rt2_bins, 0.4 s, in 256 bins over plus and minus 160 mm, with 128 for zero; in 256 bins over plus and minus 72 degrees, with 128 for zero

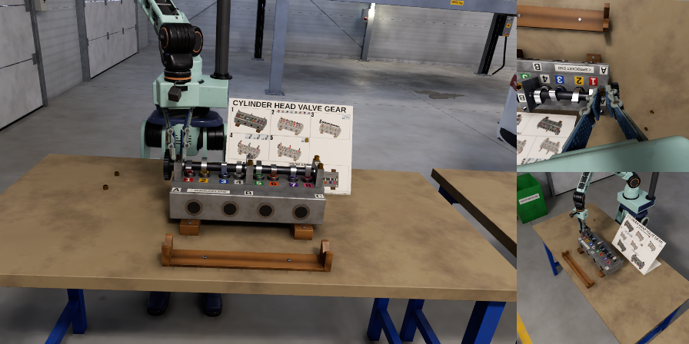R 583 48 1004, 0 0 -100, 30 -95 0, 13. Base. Camera 1587 178 1387, -92 7 -39, 5 100 7

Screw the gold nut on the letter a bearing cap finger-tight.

0 128 128 128 128 128 117 241 128 128 128
